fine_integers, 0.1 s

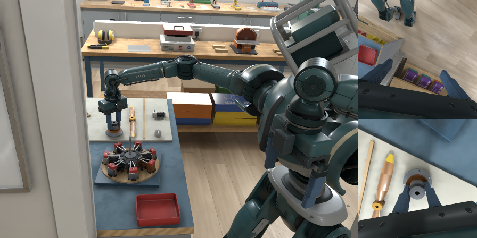R 506 -543 50, 0 0 -100, 91 41 0, 33. L 307 281 351, 0 0 -100, 0 100 0, 110. Base. Camera 697 673 743, -33 -82 -47, -94 34 6
50639,-54334,5010,17106,26322,-16,3272,30696,28095,35145,-11,-31411,6,11000,0,0,0

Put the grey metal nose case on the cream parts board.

50562,-54277,4510,17131,26342,-23,13,30666,28128,35143,-9,-31411,9,11000,-6,-18,-1
